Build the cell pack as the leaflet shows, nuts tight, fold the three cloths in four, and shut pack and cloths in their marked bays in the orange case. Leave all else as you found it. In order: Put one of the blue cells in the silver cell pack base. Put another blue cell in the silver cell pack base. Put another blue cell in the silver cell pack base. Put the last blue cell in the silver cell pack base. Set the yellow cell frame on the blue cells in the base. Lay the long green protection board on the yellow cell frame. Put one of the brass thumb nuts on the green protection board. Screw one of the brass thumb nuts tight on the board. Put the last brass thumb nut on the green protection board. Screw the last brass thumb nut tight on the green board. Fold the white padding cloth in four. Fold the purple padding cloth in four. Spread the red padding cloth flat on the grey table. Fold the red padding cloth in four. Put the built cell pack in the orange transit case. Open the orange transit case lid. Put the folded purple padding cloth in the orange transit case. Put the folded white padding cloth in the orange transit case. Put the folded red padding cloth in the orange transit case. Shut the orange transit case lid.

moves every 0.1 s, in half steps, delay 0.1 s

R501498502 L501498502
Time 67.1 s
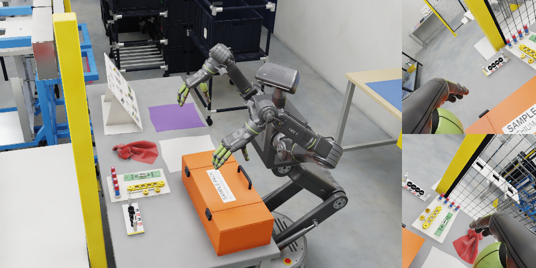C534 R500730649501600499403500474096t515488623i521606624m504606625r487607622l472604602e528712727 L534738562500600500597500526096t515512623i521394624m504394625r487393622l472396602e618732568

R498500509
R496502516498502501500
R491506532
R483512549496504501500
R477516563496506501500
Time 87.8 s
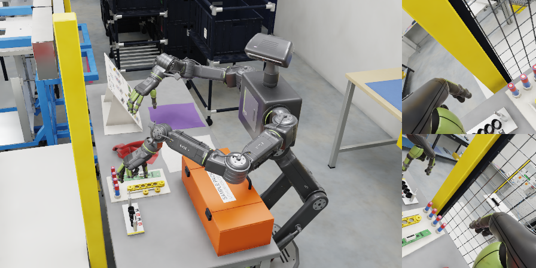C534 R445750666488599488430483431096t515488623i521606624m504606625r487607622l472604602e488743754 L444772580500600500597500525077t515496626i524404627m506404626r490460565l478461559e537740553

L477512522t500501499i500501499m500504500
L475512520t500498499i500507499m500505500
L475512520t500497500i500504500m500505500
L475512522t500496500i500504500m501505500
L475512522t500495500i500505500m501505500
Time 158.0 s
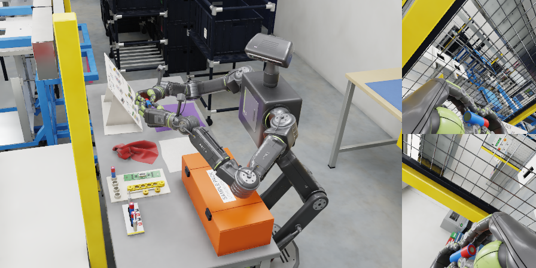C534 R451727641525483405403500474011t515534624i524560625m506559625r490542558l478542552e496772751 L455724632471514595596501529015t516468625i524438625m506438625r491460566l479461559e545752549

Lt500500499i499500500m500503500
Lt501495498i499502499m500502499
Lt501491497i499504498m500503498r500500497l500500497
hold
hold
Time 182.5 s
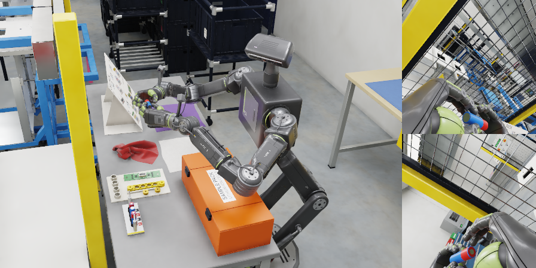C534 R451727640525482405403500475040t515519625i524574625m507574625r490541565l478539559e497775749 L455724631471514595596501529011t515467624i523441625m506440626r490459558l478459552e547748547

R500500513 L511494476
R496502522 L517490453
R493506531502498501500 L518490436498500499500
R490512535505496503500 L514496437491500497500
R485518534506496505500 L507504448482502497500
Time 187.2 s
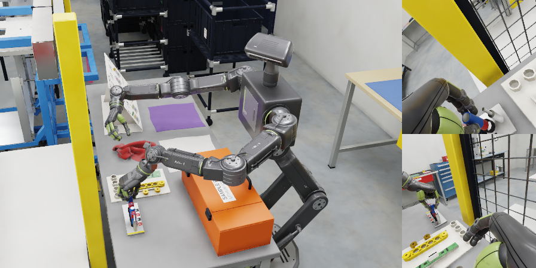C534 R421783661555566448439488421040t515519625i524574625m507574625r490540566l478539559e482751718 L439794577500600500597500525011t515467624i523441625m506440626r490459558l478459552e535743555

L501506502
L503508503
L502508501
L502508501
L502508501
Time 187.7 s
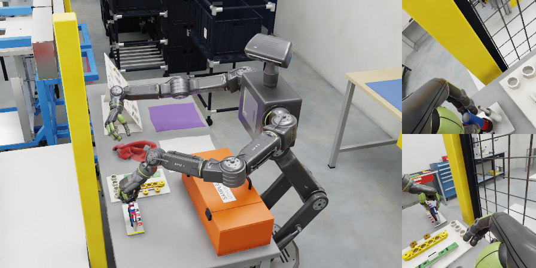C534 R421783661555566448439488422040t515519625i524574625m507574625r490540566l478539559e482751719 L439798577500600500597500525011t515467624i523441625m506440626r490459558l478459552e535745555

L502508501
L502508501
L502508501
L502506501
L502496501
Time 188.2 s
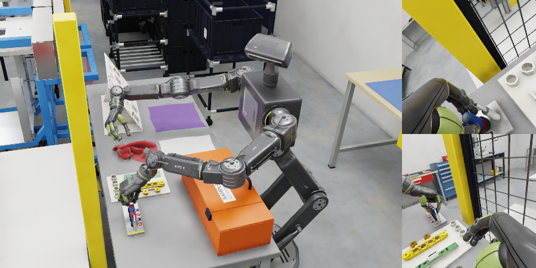C534 R421783661555566448439489422040t515519625i524574625m507574625r490540566l478539559e482751719 L439801577500600500597500525011t515467624i523441625m506440626r490459558l478459552e535747555

hold
hold
L502498501
hold
hold
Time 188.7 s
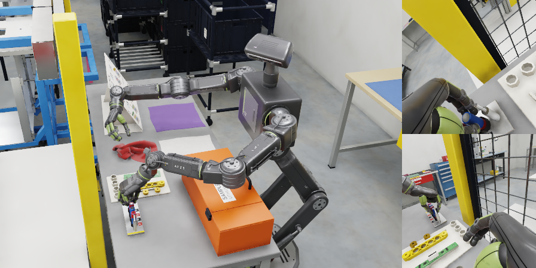C534 R421783661555566448439489421040t515519625i524574625m507574625r490540566l478539559e482751719 L439801577500600500597500525011t515467624i523441625m506440626r490459558l478459552e535747555

Lt499495498i500502499m500503498r500499500
Lt500498500i500501500m500501500
Lt500501500i500499500m500499500r500501500
Lt500503500i500497500m500497500r500501500
Lt500505500i500494500m500495500
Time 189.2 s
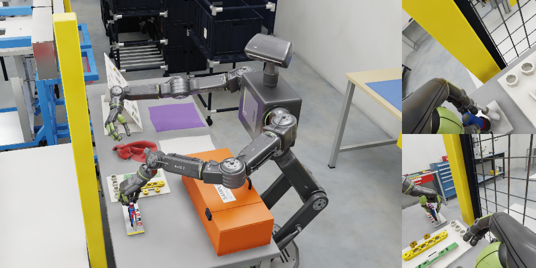C534 R421783661555566448439489422040t515519625i524574625m507574625r490540566l478539559e482751719 L439801577500600500597500525013t515468625i524441625m506440626r490458558l478459552e535747555

Lt500509500i500490500m500491500r500500503l500500502
Lt500505500i500493500m500493500r500500504l501502505
Lm500496500r500501503l500501504
Lr500500502l500500503
Lr500500502l500500502
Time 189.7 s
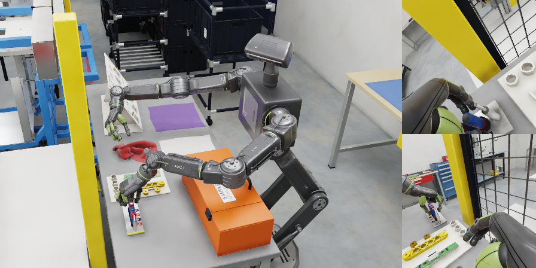C534 R421783661555566448439489422040t515519625i524574625m507574625r490540566l478539559e482751719 L439801577500600500597500525029t514475624i524432625m506431626r491459561l479460556e535747555

hold
Lr499500502
Lr499500502l500500501
hold
Lr500500502
L502496501t501501500i500499500l500501501
L502486501
L502472501t500504500i500496500m500497500l501501501
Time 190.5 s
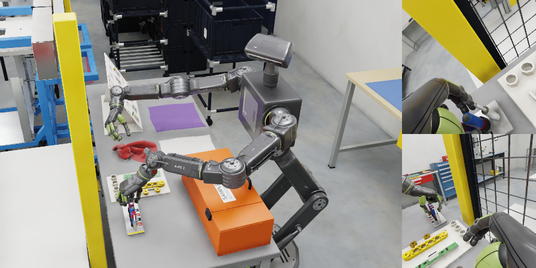C534 R421783661555566448439489422040t515519625i524574625m507574625r490540566l478539559e482751719 L439800577500600500597500525030t515476624i524431625m506431626r490459566l478460559e535747555

L502450499t500503500
L502434499t500504500i500495500m500495500
L501430504500504500500t500503500
L503440510500508500500
L507458515500516500500
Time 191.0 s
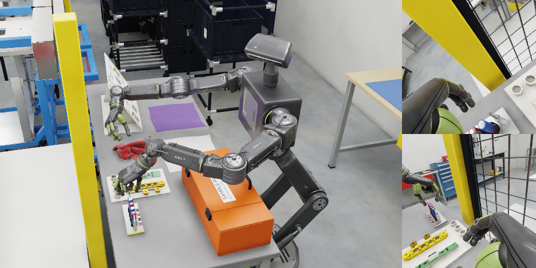C534 R421783661555566448439489421040t515519625i524574625m507574625r490540566l478539559e482751719 L439786577500600500597500523040t515480624i524425625m506425626r490459566l479461560e535741555

L508476520500522500500
L508490525500526500500
L508494527500530500500e500498500
L508496527502530501500e498500501
L509494529502530501500e500500500
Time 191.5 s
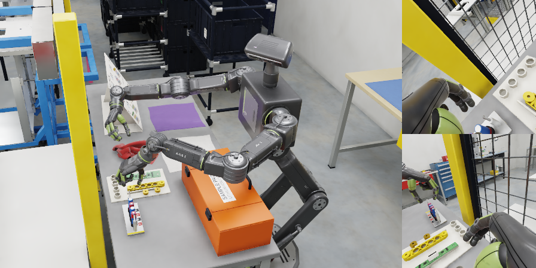C534 R421783661555566448439489422040t515519625i524574625m507574625r490540566l478539559e482751719 L441781583500600500600500500041t515481624i524425625m506425626r490459566l479461560e536739554

L511496528500530500500e497504503
L511496528500530500500
L509494529500530500500
L508496527500530500500
L508496527500530500500
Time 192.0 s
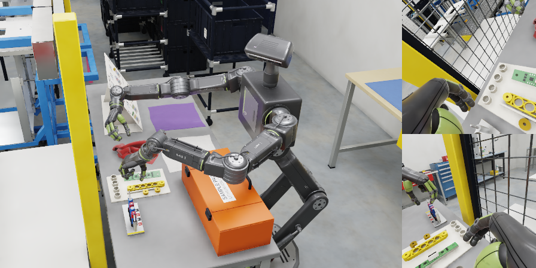C534 R421783661555566448439489422040t515519625i524574625m507574625r490540566l478539559e482751719 L443781591500600500596500471041t515481624i524425625m506425626r490459566l479461560e536740554

L508496527500528500500
L511500528500528500500
L511504528502530501500t500501500i500499500m500499500
L510512526502530501500
L511518524500530500500
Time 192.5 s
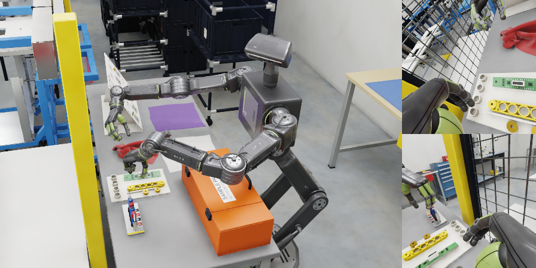C534 R421783661555566448439489421040t515519625i524574625m507574625r490540566l478539559e482751719 L445781598500600501584501445042t515481624i524425625m506425626r490459566l479461560e534743556

L513520523500530500500
L511518524500530500500t500501500i500499500
L512520526500530500500
L512520526500528500500t500501500m500499500
L513520523500528500500e484510517
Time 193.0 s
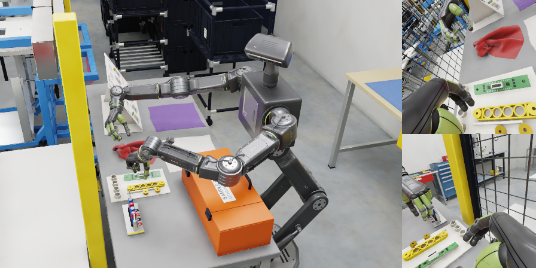C534 R421783661555566448439489421040t515519625i524574625m507574625r490540566l478539559e482751719 L447787605500600500564500423043t515482624i524424625m506424626r490459566l479461560e532747559

L513520523500530500500t500501500i500499500e486506517
L511520524500530500500
L512520526500530500500t500501500m500499500
L511518524500528500500
L511516522500526500500
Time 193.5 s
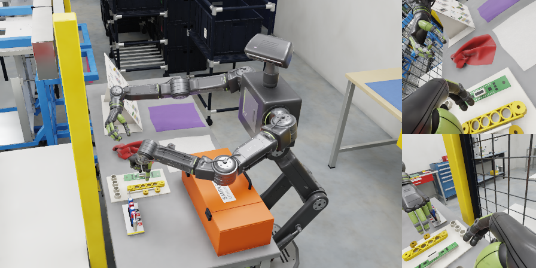C534 R421783661555566448439489422040t515519625i524574625m507574625r490540566l478539559e482751719 L450794611500600500540500408045t515483624i524423625m506423626r490459566l479461560e528750563

L508512514500520500500
L507508510500512500500
hold
hold
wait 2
L503502503t500499500m500501499
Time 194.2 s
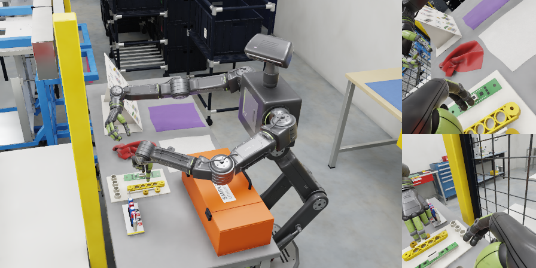C534 R421783661555566448439489422040t515519625i524574625m507574625r490540566l478539559e482751719 L451796614500600500528500404046t515483624i524423625m506422626r490459566l479461560e526752567

L504508505t501494499i500502500m500503499r500500499l500500499
L505514509t500496500i500504500m500504500r500501500l500499500
L503516511t500497500i500502500m500502500l500500499
L503516511t500497500i500504500m500504500r500500501l500500501
L503516511t500499500i500501500m500501500
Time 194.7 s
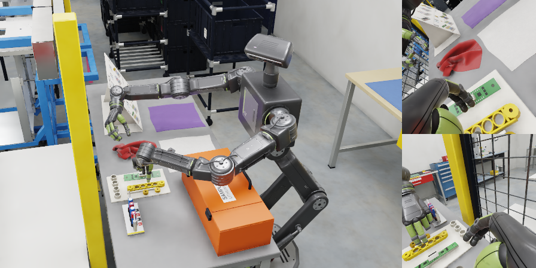C534 R421783661555566448439489422040t515519625i524574625m507574625r490540566l478539559e482751719 L451800616500600500528500404038t515479624i524426625m506426625r490460566l479461559e526754567

L503516511t500495499i500503499m500503499r500499498l500500499
L505518511t500497500i500504500m500505500r500500499l501500500
L505518509t500497500m500504500r500501500
L503518510t500498501i500503501m500504501r500500501l500500501
L504516505t500497500i500504500m500504500
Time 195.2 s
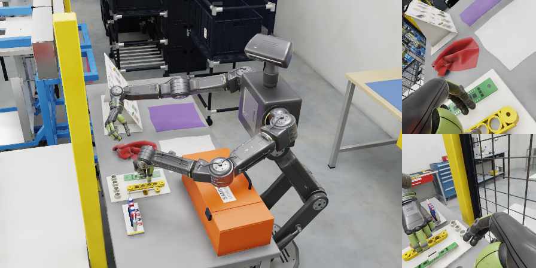C534 R421783661555566448439489422040t515519625i524574625m507574625r490540566l478539559e482751719 L452805619500600500528500404029t515475624i524431625m506432625r490460566l479461560e526757569

L503514503t500497500i500504500
L502508501t500496499r500500499l500500499
Lt500499500r500501500l501500500
Lt500497500i500501500m500502500r500500499l501500499
Lt500502500i499500500m500499500r500500501l501500500
Lt500497500i500502500m500502500r500499500l500500499
Lt500501500i501500500m500499500r500500501l500500501
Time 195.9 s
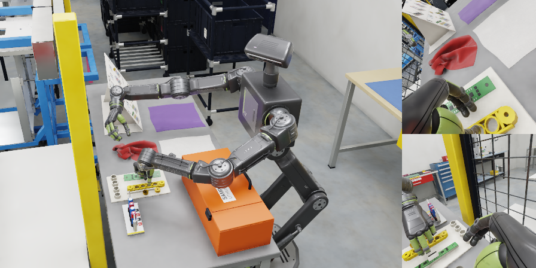C534 R421783661555566448439489422040t515519625i524574625m507574625r490540566l478539559e482751719 L452808620500600500528500404021t515471624i523435625m506435625r490460566l479461559e526759569

Li501500500
L504496499i500499500
hold
L502498499
hold
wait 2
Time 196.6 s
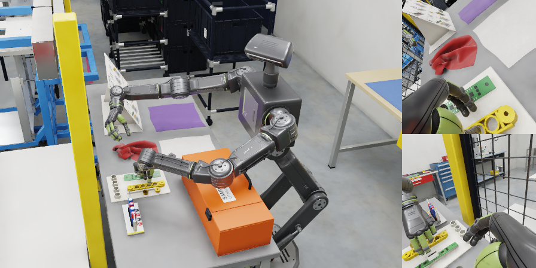C534 R421783661555566448439489422040t515519625i524574625m507574625r490540566l478539559e482751719 L452808619500600500528500404021t515471624i524435625m506435625r490460566l479461560e526758569

L501498502
L501502502
L501504502
L502506501
L502508501
L502508499
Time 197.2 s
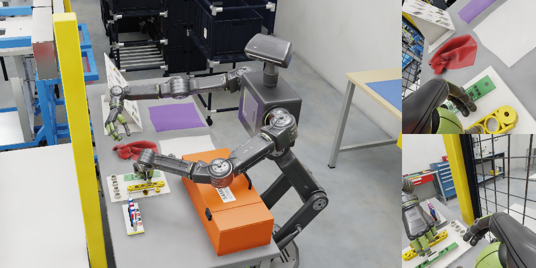C534 R421783661555566448439489422040t515519625i524574625m507574625r490540566l478539559e482751719 L451810620500600500528500404021t515471624i524435625m506435625r490460566l479461560e526759570

L502504499
L502502501
hold
hold
L504498499l500500499
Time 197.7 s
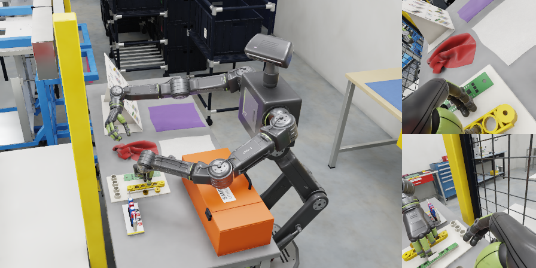C534 R421783661555566448439489422040t515519625i524574625m507574625r490540566l478539559e482751719 L451811620500600500528500404021t515472624i524435625m506435625r490460566l479461560e526760570

Lt500496499i500502499m500502499r500500498l500500498
L503496497t500494499i499503499r500500497l500500497
L503496497501502502500t500494499r500500497l501500497
L502494499m500501500r500500497
L502496501500500500500i500501500m500501500r500500497l501499498
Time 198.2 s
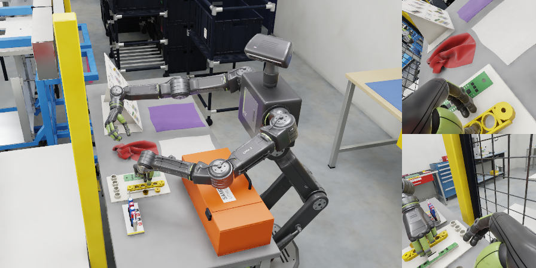C534 R421783661555566448439489422040t515519625i524574625m507574625r490540566l478539559e482751719 L451811619500600500527500404014t515467623i523438624m506437624r490460564l479461557e526760570

Lt500498500i500501500m500501500r500500497l500500498
Li500501500m500501500r500500497l500500498
Lt500505501i501498501m500498501r500500505l500501504
Lt500503501m500499501
Lt500499501i501502501m500503501
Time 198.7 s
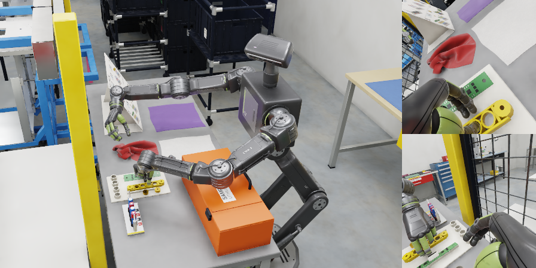C534 R421783661555566448439489422040t515519625i524574625m507574625r490540566l478539559e482751719 L451811619500600500527500404014t515467624i523438625m506437625r490461563l479461557e526760570

Li500504500
Lt500496500i500505500m500505500
Lt500496500i500506500m500505500
Lt500496500i500505500m500505500
Lt500496500i500506500m500505500
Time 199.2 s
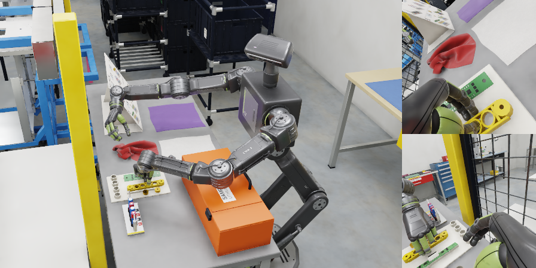C534 R421783661555566448439489422040t515519625i524574625m507574625r490540566l478539559e482751719 L451811619500600500527500404005t515463624i524443626m506443625r490460566l479461559e526760570

Lt500501500i500501500m500503500
Lt500496499i499503499m500502499r500500499
Lt500493497i499503498r500500497l500500498
Lt500491497i499504498m500502498
Lt500492498i499504499m500503499r500500497l501500497
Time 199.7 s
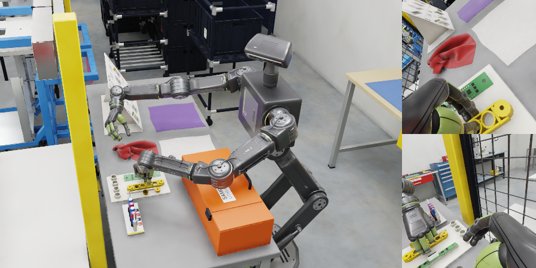C534 R421783661555566448439489422040t515519625i524574625m507574625r490540566l478539559e482751719 L451811619500600500527500404003t515463624i524445626m506445626r490460564l479461558e526760570

Lt501494498r500500497
Ll501499498
hold
Lm500503498r500499498l500499498
hold
hold
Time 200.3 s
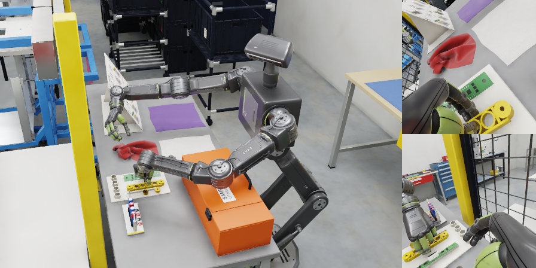C534 R421783661555566448439489422040t515519625i524574625m507574625r490540566l478539559e482751719 L451811619500600500527500404002t515463624i524445626m507445625r491460560l479460554e526760570

L504498501r499499499l500499499
L507498502
L509498503
L511498503
L514498504
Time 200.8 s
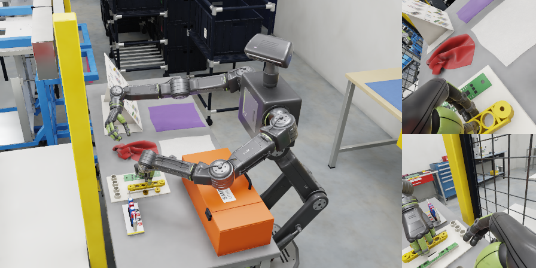C534 R421783661555566448439489421040t515519625i524574625m507574625r490540566l478539559e482751719 L453811620500600500527500404002t515463624i524446626m507445625r490459559l479459553e526760569

L514498504e504492493
L514498504e503496495
L514496504e503502497
L512496505e503502497
L512498505
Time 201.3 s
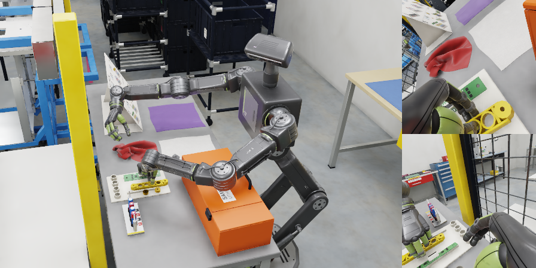C534 R421783661555566448439489422040t515519625i524574625m507574625r490540566l478539559e482751719 L456811621500600500527500404002t515463624i524446626m507445625r490459559l479459553e528759567

L512498505
L512498505
L512498507
L512496507
L512496507
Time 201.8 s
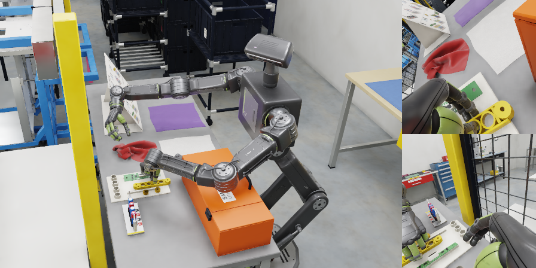C534 R421783661555566448439489421040t515519625i524574625m507574625r490540566l478539559e482751719 L458811622500600500527500404002t515463624i524446626m507445625r490459559l479459553e530760565

L512498507
L512498505
L512496505
L510498505
L507498504
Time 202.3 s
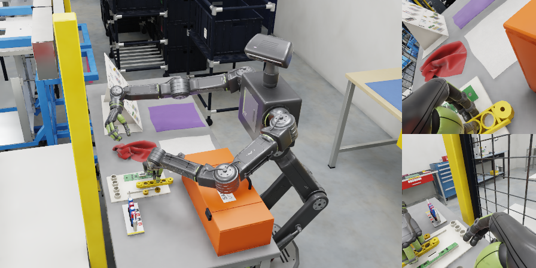C534 R421783661555566448439489422040t515519625i524574625m507574625r490540566l478539559e482751719 L461811624500600500527500404002t515463624i524446626m507445625r490459559l479459553e531760564

L507498502
hold
L502498501
hold
Li500503499
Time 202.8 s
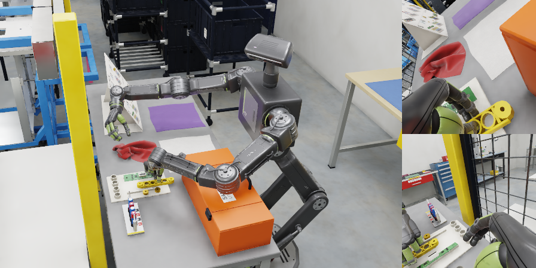C534 R421783661555566448439489422040t515519625i524574625m507574625r490540566l478539559e482751719 L462811624500600500527500404002t515463624i524446626m507445625r490459559l479459553e531760563

Lt501497499i500501499m500501499
Lt500501500i500499500m500499500
Lt500502500i500497500m500498500
Lt500504500i500496500m500496500
Lt500507500i499492500m500493500r500500502l500500502
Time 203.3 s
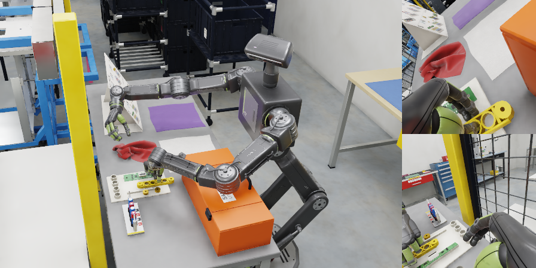C534 R421783661555566448439489422040t515519625i524574625m507574625r490540566l478539559e482751719 L462811624500600500527500404006t515465624i524444626m507444625r490459559l479459553e531760564

Lt500504500r500500503l500500503
Li500496500r500500504
hold
Lr500500502l500500502
Lr500500502
Lr500500502
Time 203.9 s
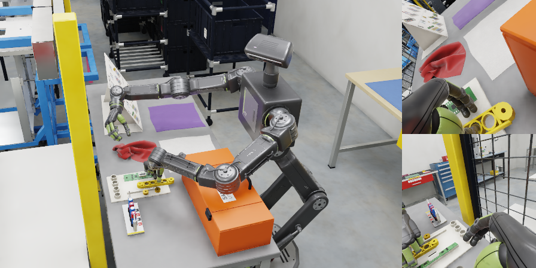C534 R421783661555566448439489422040t515519625i524574625m507574625r490540566l478539559e482751719 L462811624500600500527500404017t515469624i524437626m507437625r490459564l478459557e531760564

Ll500501501
Lr500501501
L502492499r500501501
L502484499t500501500l501501501
L502478499
L502478501t500501500i500499500m500499500
L502482499t500503500i500497500m500497500
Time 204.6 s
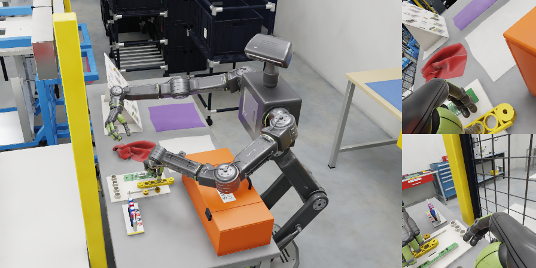C534 R421783661555566448439489422040t515519625i524574625m507574625r490540566l478539559e482751719 L462808624500600500527500404018t515470624i524437626m507437625r490460566l478461559e531759563

L501490496t500501500i500499500m500498500
L502496491t500505500i500495500m500495500
L502498491t500501500i500499500m499499500
L502498491t500506500i500494500m499494500
L502498491t500501500i500498500m500498500
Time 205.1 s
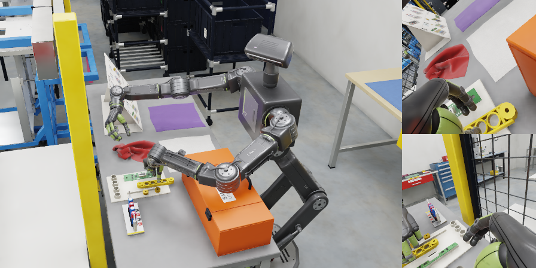C534 R421783661555566448439489422040t515519625i524574625m507574625r490540566l478539559e482751719 L462806623500600500527500404026t515474624i524433626m507433625r490460566l479461559e531758563

L502498493t500507500i500494500m500494500
L502498493t500505500
hold
hold
hold
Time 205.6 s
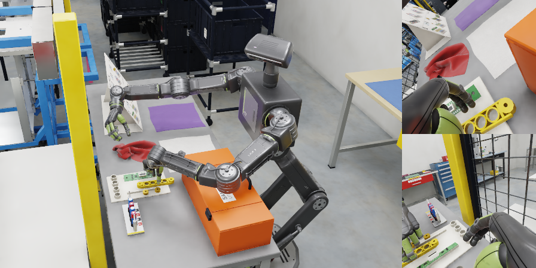C534 R421783661555566448439489422040t515519625i524574625m507574625r490540566l478539559e482751719 L461806621500600500527500404038t515480624i524427626m506427625r490460566l479461559e532758562

hold
L502500499
L502502499
L504506499
L504508499
L502510499
L502510499
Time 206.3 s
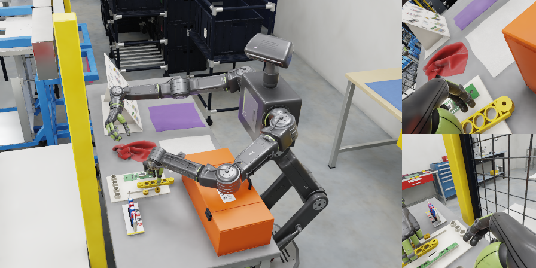C534 R421783661555566448439489422040t515519625i524574625m507574625r490540566l478539559e482751719 L462808621500600500527500404039t515480624i524426626m506426625r490460566l479461559e532759562

L502508499
L502506499
L502506501
hold
hold
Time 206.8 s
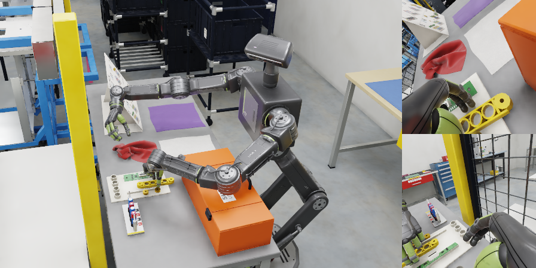C534 R421783661555566448439489422040t515519625i524574625m507574625r490540566l478539559e482751719 L461811620500600500527500404039t515480624i524426626m506426625r490460566l479461559e532760563

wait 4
L504500499
L504502499
hold
hold
hold
Lt500494500i500506500m500505500
hold
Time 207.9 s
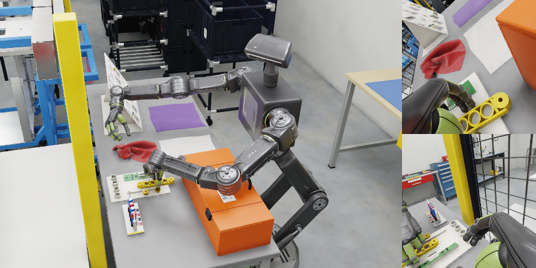C534 R421783661555566448439489422040t515519625i524574625m507574625r490540566l478539559e482751719 L462811620500600500527500404039t515480624i524427626m506426625r490460566l479461559e532761562

Li500506500m500505500
Lt500495500i500506500m500505500
Lt501500500i500501500m500505500
Lt500497499i499502499m500501499
L502500501t501492498i499504498m500502498r500500499l500500499
Lt501487497i499506498m500503498r500500497l501500497
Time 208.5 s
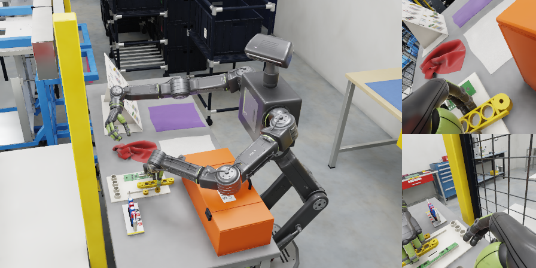C534 R421783661555566448439489422040t515519625i524574625m507574625r490540566l478539559e482751719 L462811620500600500527500404030t515478625i524433626m506433626r490460566l479461559e532761563

Lm500504499
Lr500500497l501499497
Lr500500497l501500498
Ll500500498
Lr500500497l500500498
hold
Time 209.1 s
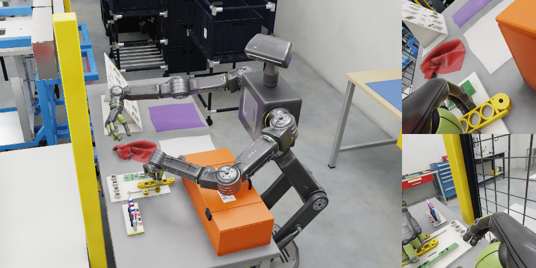C534 R421783661555566448439489421040t515519625i524574625m507574625r490540566l478539559e482751719 L462811620500600500527500404028t515476624i524434625m506433625r490460561l479460555e532761562

Lr500499497l500499498
L501496502
L501486502
L502470499r500499498l500499498e497482497
L501452498500498500500e496470493
L501442498500496500500
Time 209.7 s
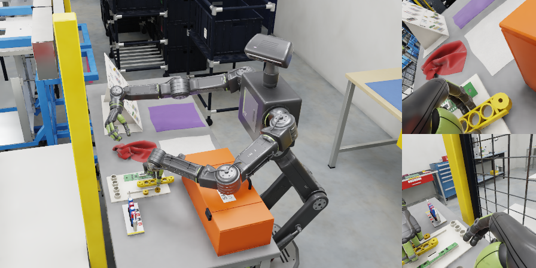C534 R421783661555566448439489422040t515519625i524574625m507574625r490540566l478539559e482751719 L461809621500600500527500404028t515476624i524434625m506433625r490459557l478459552e532759562

L500440494500492500500r499498499
L498442486500486500500
L497450478500478500500
L498454473500474500500
L498454471500472500500
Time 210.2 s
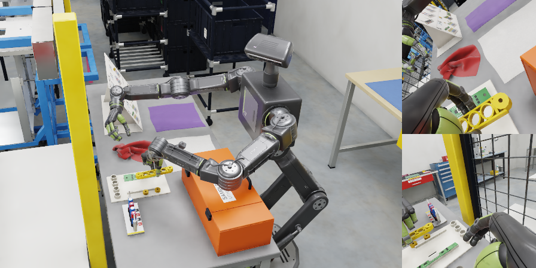C534 R421783661555566448439489422040t515519625i524574625m507574625r490540566l478539559e482751719 L461794617500600500538500408028t515476624i524434625m506433625r490457556l478458551e533752558

L496454472500472500500
L496456474500474500500
L494458473500474500500
L494468473500472500500
L493480471498472501500
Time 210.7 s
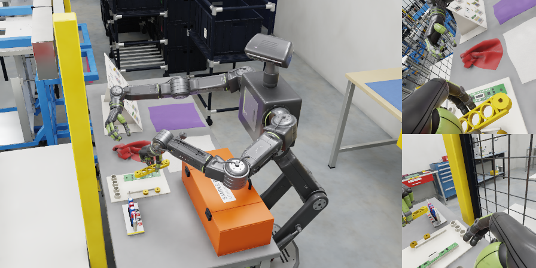C534 R421783661555566448439489422040t515519625i524574625m507574625r490540566l478539559e482751719 L459782609500600500561500421028t515476624i524434625m506433625r490457556l478458551e538746553

L491488469498472501500
L489492470500474500500e506488494
L490492467500474500500e506490494
L490492467500472500500e506490494
L491496471500472500500
